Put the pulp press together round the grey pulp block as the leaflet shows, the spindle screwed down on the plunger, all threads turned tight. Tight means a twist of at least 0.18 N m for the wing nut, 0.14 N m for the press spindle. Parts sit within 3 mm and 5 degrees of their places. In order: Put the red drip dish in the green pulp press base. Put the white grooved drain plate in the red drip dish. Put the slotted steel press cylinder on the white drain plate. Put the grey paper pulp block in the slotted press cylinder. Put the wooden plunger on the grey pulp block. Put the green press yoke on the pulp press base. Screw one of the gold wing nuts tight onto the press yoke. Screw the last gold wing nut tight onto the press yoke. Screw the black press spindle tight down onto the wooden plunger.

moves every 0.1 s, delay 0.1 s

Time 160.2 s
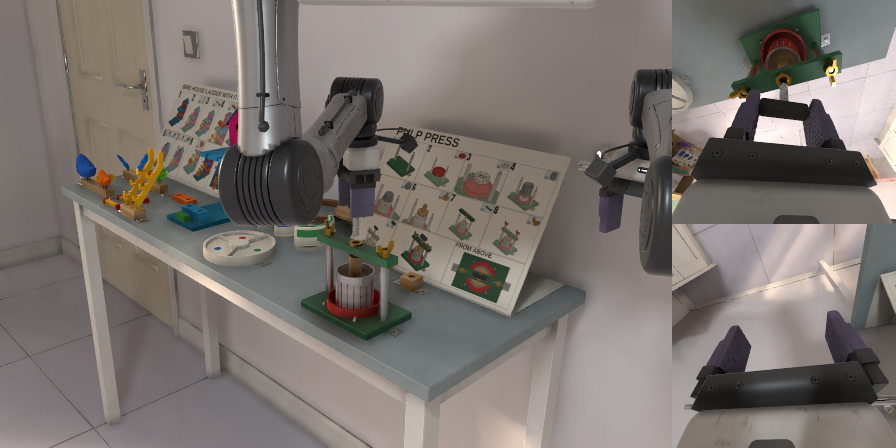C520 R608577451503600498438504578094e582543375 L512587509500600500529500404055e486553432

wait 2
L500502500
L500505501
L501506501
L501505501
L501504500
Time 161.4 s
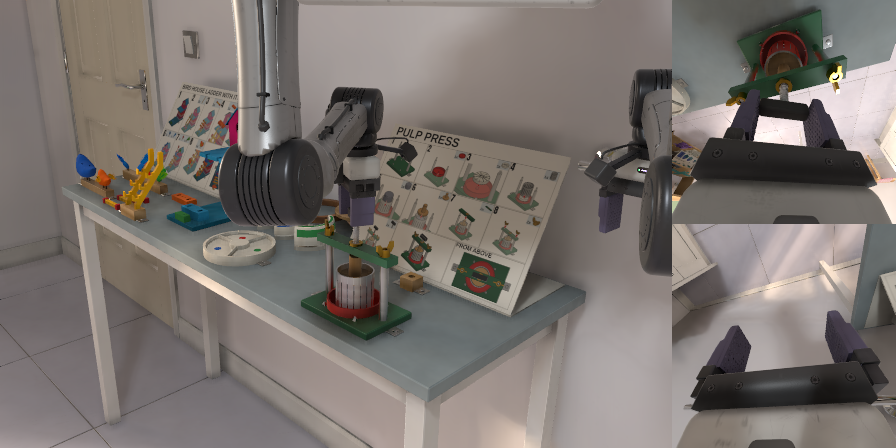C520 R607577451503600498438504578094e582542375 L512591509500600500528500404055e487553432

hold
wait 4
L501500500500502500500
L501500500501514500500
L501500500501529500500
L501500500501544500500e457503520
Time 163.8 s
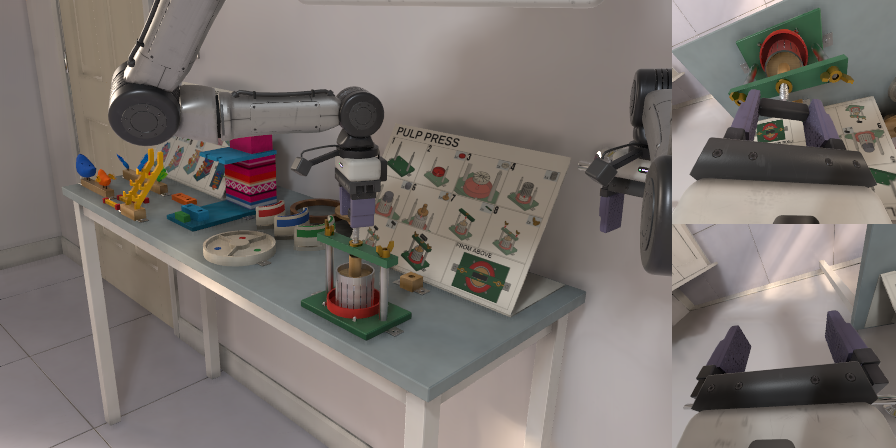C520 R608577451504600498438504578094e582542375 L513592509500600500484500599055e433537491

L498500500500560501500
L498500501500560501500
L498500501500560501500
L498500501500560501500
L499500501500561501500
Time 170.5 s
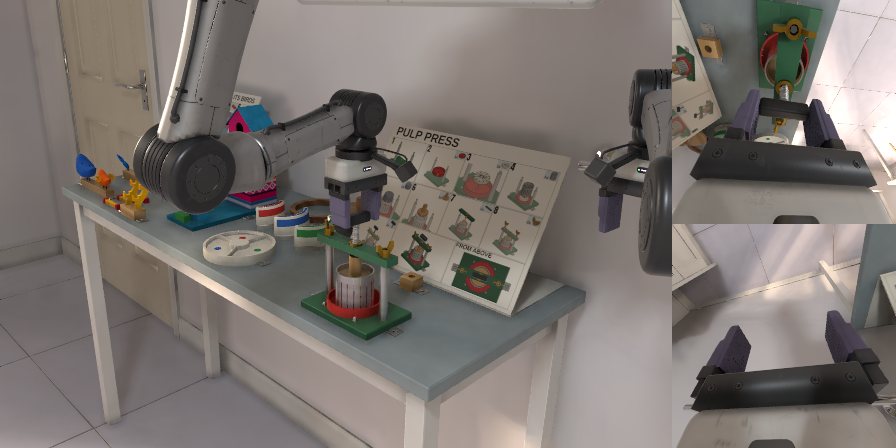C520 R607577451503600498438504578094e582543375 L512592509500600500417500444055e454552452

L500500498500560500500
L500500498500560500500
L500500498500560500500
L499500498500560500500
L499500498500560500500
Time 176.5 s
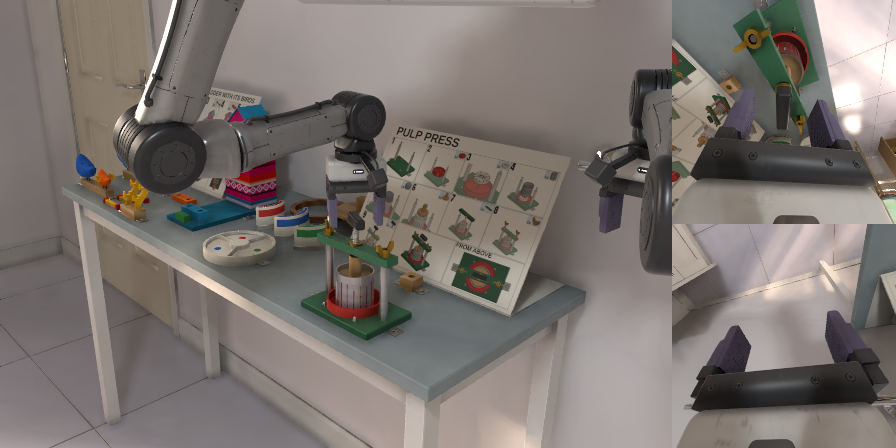C520 R608577451503600498438504578094e582542375 L512593509501600499406501465066e451551455

L501500500500441501500e542509460
L501500500501441500500
L500499500501440500500
L501500500500444500500e551499470
L502500500500454501500
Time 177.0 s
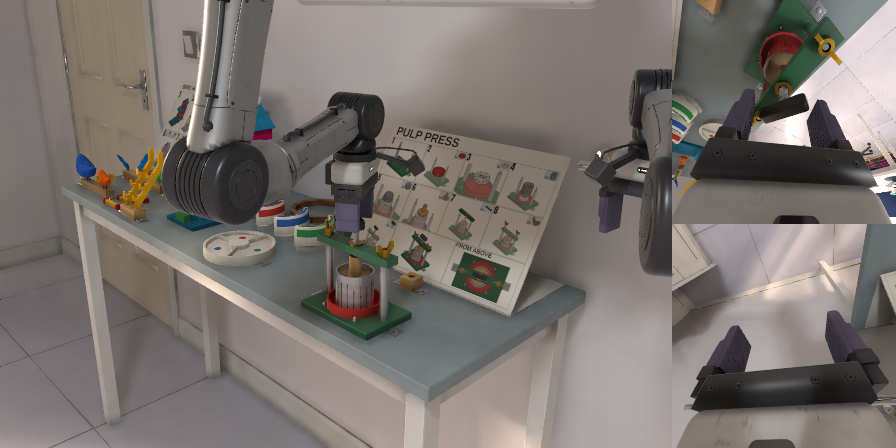C520 R608577451503600498438504578094e582543375 L512593509501600500489500401066e477553436

L500500501500467501480
L501500500501484500500
L501499501501496500500
L500499501
hold
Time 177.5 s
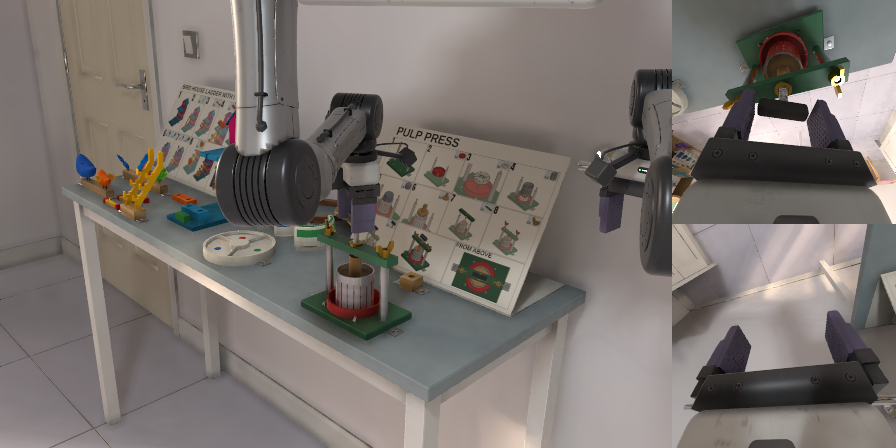C520 R607577451503600498438504578094e582543375 L512593509500600500529500404060e486553432

hold
hold
hold
L500500500500505500500
L500500500500518500500e479503509
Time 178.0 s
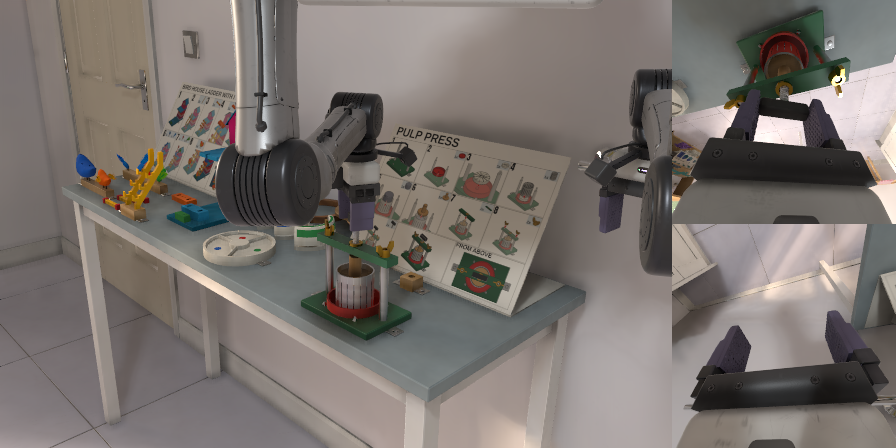C520 R608577451503600498438504578094e582543375 L512593509500600500526500404055e485553432

L500500500500534500500
L501500500500548500500
L501500500500556500500e449500532
L501500500500560500500
L501501499500561500500
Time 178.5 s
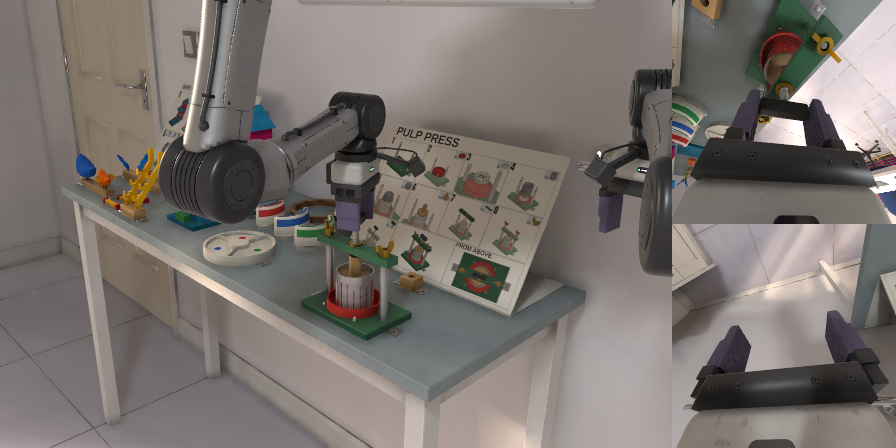C520 R607577451503600498438504578094e582543375 L512593509501600500453500412055e467554441

L500501499500560500500
L500501499500560500500e460489545
L500501499500560500500
L500501499500560500500
L500501499500559500500
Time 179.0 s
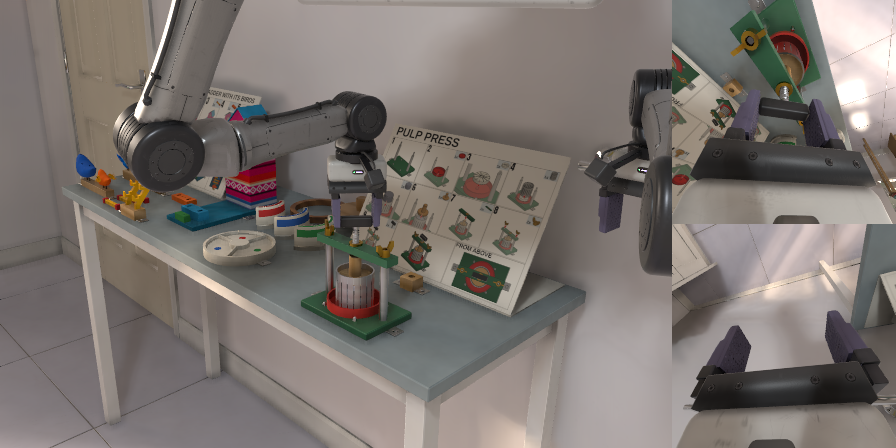C520 R608577451503600498438504579094e582543375 L513593509500600499400500504055e444549464

L499501499500560500500
L499501499500560500500
L499501499500560500500
L499501499500560500500
L498501499500560500500
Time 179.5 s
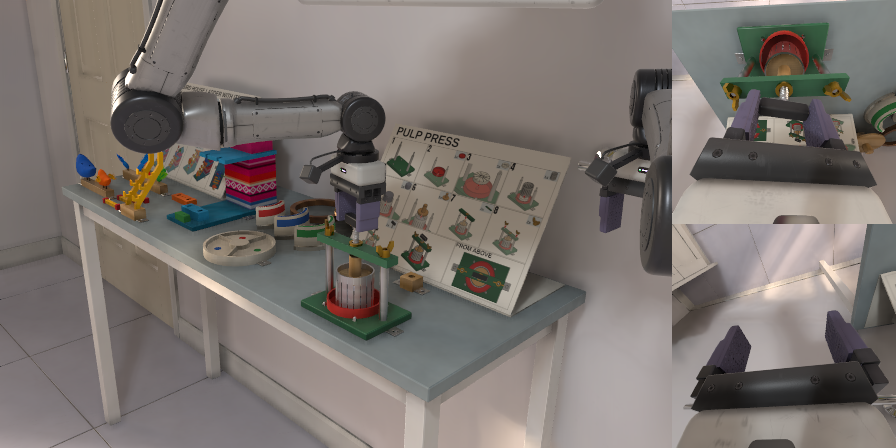C520 R608577451504600498438504578094e582543375 L513593509500600500459500591055e435540486

L498501499500560500500
L498501500500560500500
L498501500500560500500
L498501500500561500500
L498501500500560500500
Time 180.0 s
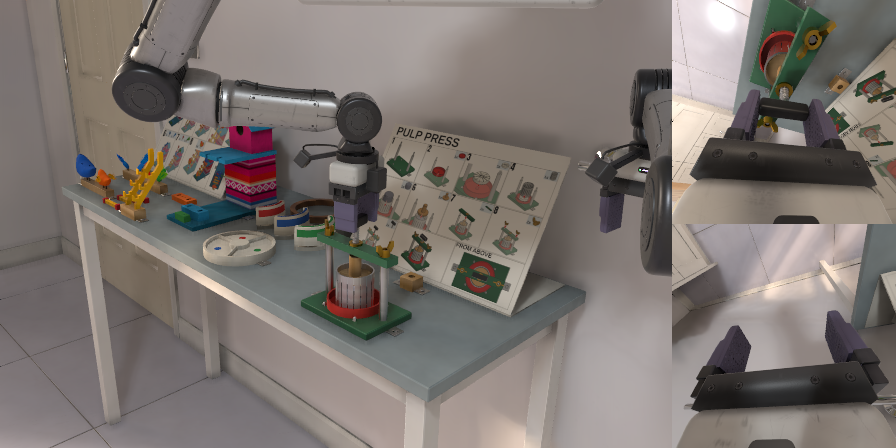C520 R608577451504600498438504578094e582543375 L513594509500600500563500577055e433532502

L499501500500560500500
L499501501500560500500
L499501501500560500500
L499501501500560500500
L499501501500560500500
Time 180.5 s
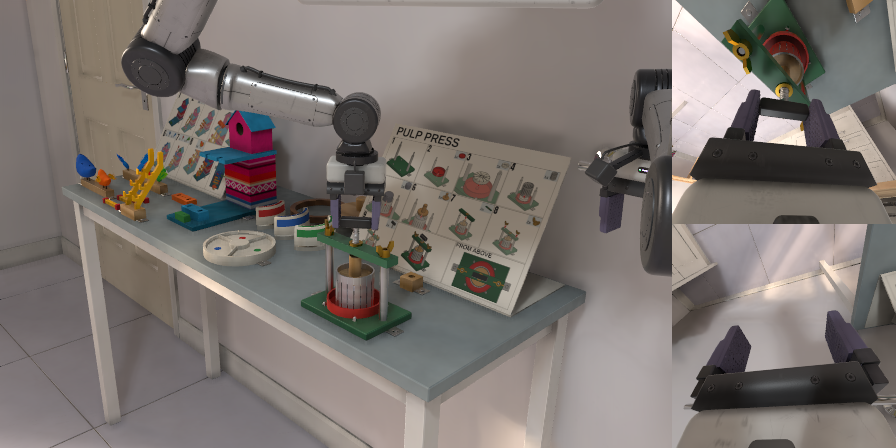C520 R608577451504600498438504578094e582543375 L512594509500600500595500468055e435523517

L500501501500561500500
L500501501500557500500
L500501500500547500500
L500500500500533500500
L500500500500516500500
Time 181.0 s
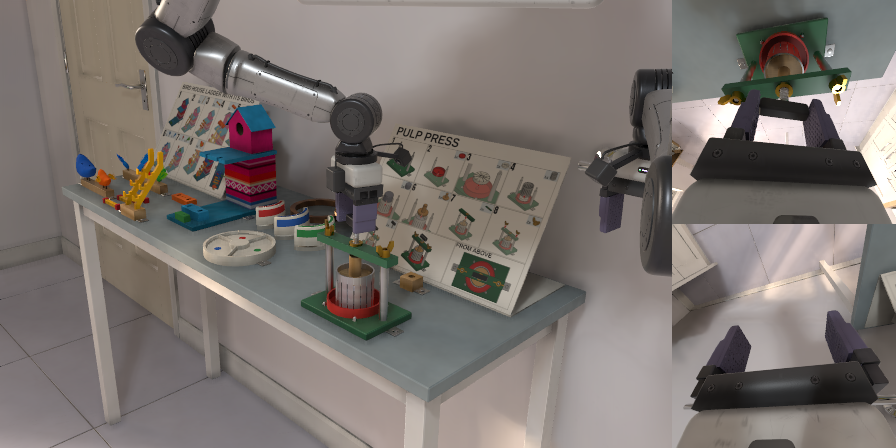C520 R608577451504600498438504578094e582543375 L512594509500600500537500407055e438517525

L500500500500505500500
hold
hold
L499500500
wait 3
L499500500500500500511
hold
hold
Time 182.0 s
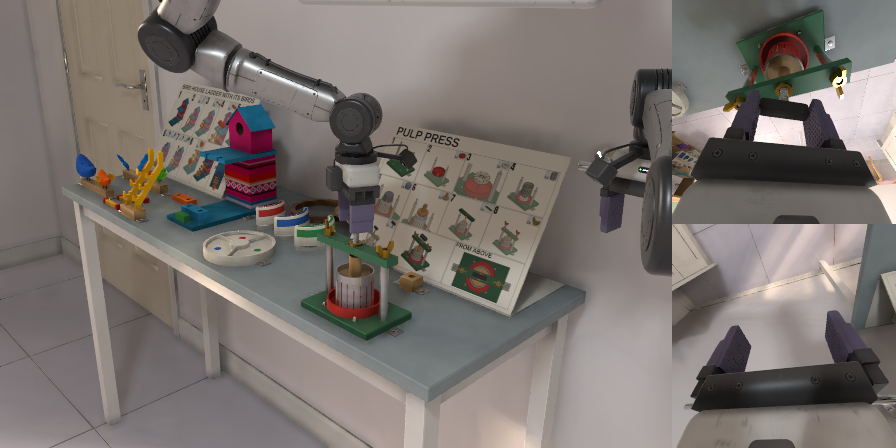C520 R608577451504600498438504578094e582543375 L512594509500600500528500404055e438516526

hold
hold
hold
L502500500500496500500
L502500500500484500500
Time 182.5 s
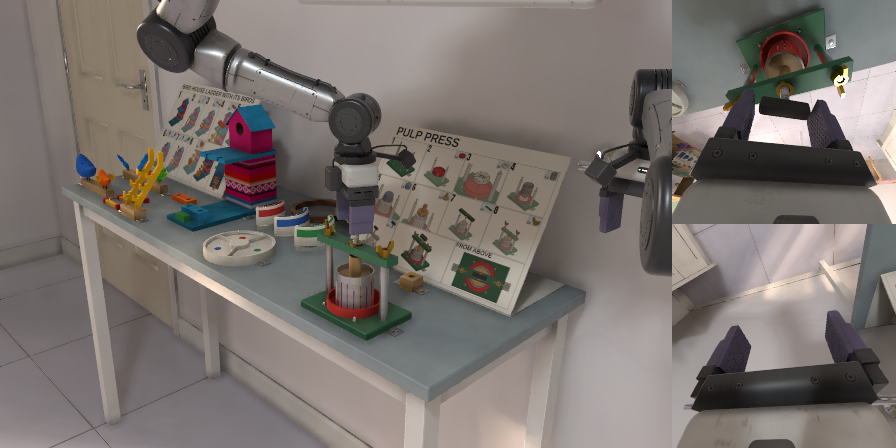C520 R608577451503600498438504578094e582543375 L512594509500600500529500404066e438516526

L502500500500470500500
L501500500500455500500
L500500500500445500500
L500500500500441500500
L500500500500440500500
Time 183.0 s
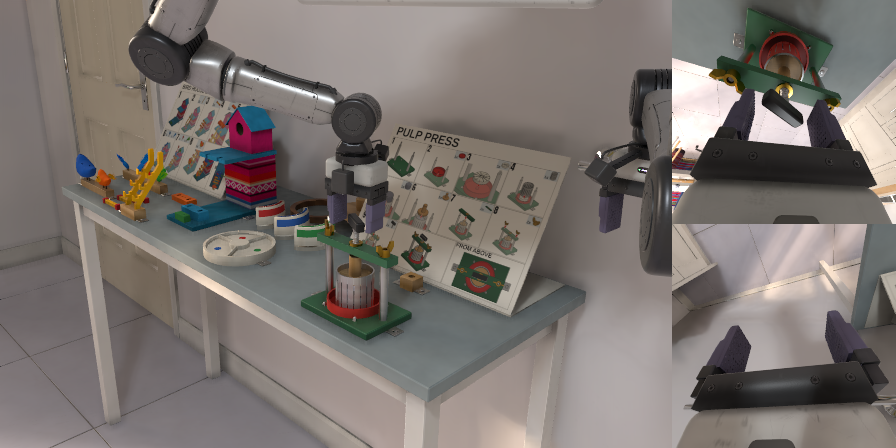C520 R608577451503600498438504578094e582543375 L512594509500600500585500447066e436521520

L500500500501439500500
L500500500501440500500
L500500500500440500500
L500500500500439500500
L500501500500440500500
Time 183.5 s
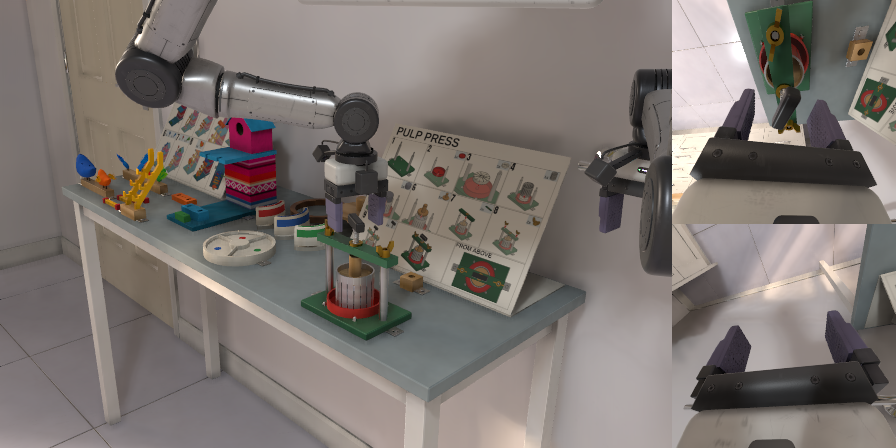C520 R608577451503600498438504578094e582543375 L512594509500600500585500553066e433528509

L501501499500440500500
L500500500500440500500
L500500500500439500500
L500500500500439500500
L500500499500440501500
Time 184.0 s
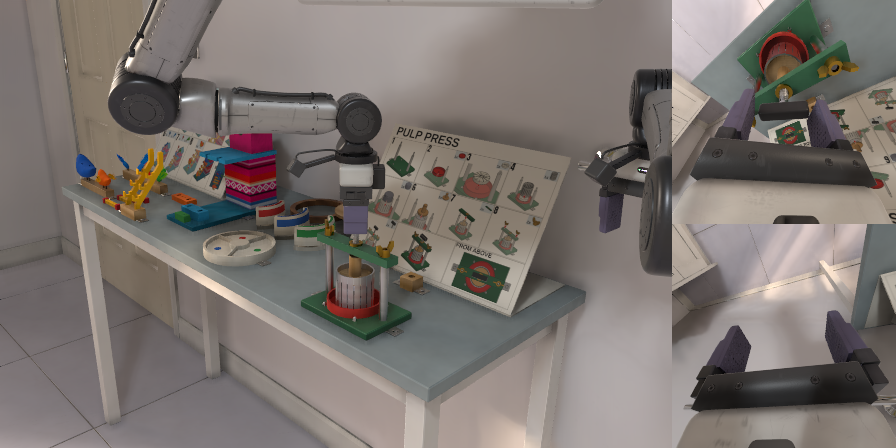C520 R608577451503600498438504578094e582543375 L512594509500600500489500599066e433535495

L500500500500440501500
L500500500500440500500
L501500500501440500500
L500500500501440500500
L501500500500440500500
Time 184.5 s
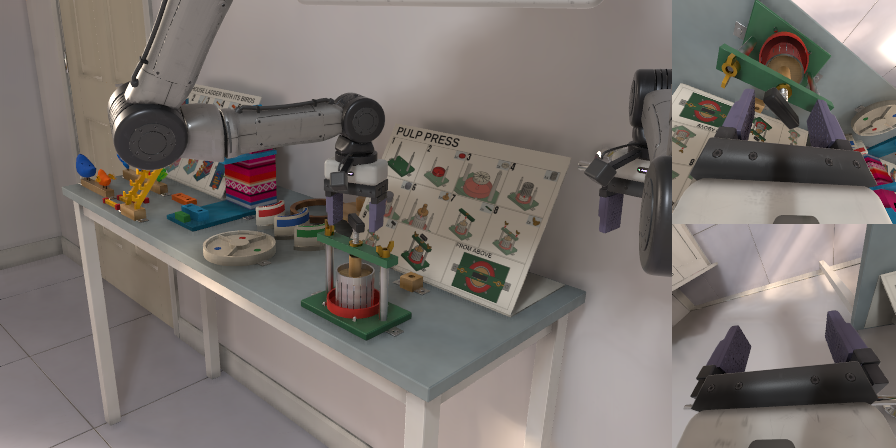C520 R607577451503600498438504578094e582543375 L512594509500600500406500535066e438544476

L500500500500440500500
L500501500500440500500
L500501499500440501500
L501500500500440501500
L501499500501440500500
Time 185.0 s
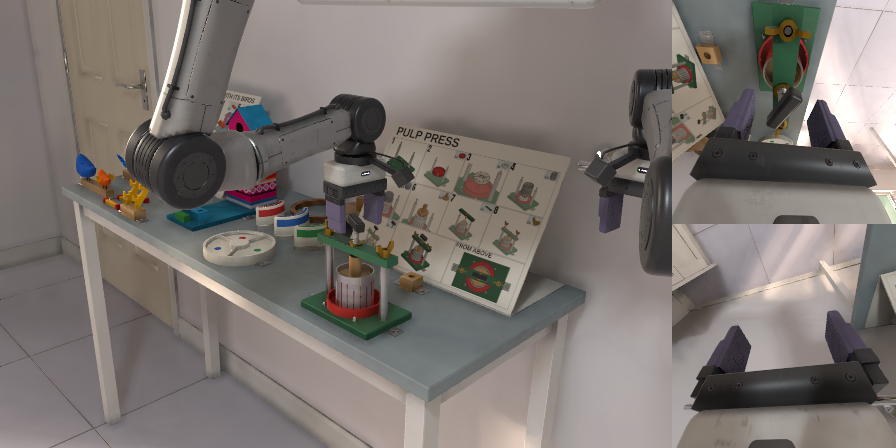C520 R607577451503600498438504578094e582543375 L512594509500600499428500431066e453552453

L501500500501440500500
L501500500500442501500e551500467
L502500501500452501500
L501499501501465501480
L501500500501481500500
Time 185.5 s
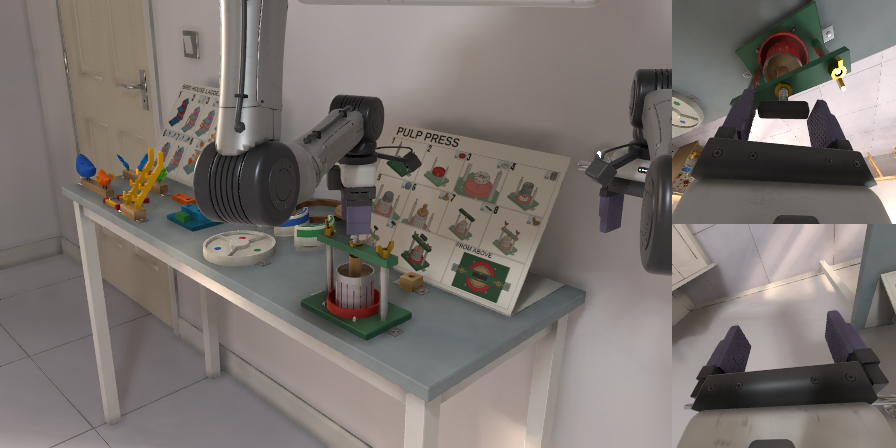C520 R608577451504600498438504578094e582542375 L512594509500600499518499402066e479553435

hold
hold
L500499501
hold
L500499500500503500500
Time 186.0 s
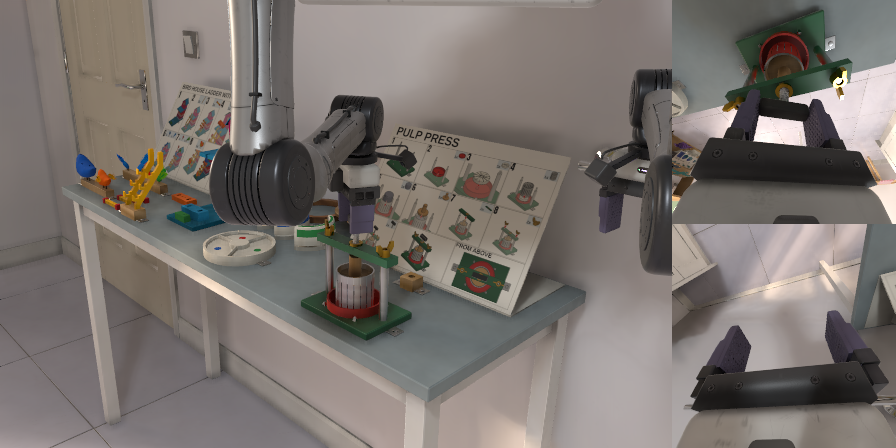C520 R608577451503600498438504578094e582542375 L512594509500600500529500404055e484553433

L500499500500516500500
L501500500500530500500e469504515
L501500500500545500500
L501500500500556500500
L501500500500560500500e449497537
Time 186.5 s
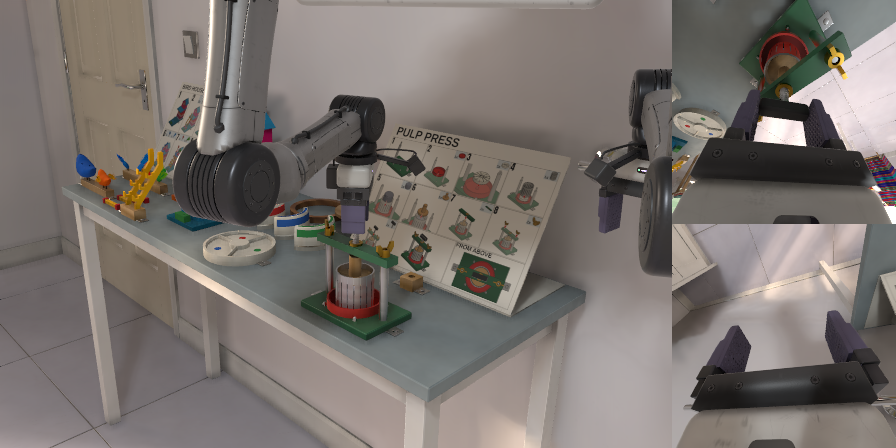C520 R607577451503600498438504578094e582543375 L512594509500600500467500406055e467554441

L501500499500560500500
L501500499500560500500
L500500499500560500500
L500500499500560500500e465487546
L500500499500560500500
